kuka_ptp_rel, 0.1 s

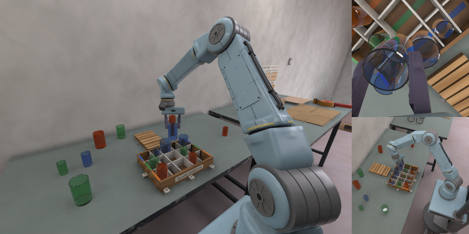R joints 25 39 27 92 -31 83 11, 550 -34 183, -30 18 -94, 53 84 0, 45. Torso joints 520. Base. Camera -4 315 476, 76 -54 -35, -58 -82 1

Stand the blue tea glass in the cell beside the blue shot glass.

PTP_REL {A1 -2.32, A2 0.76, A3 0.00, A4 -0.96, A5 1.39, A6 -1.27, A7 4.44}
GRIP(35.3)
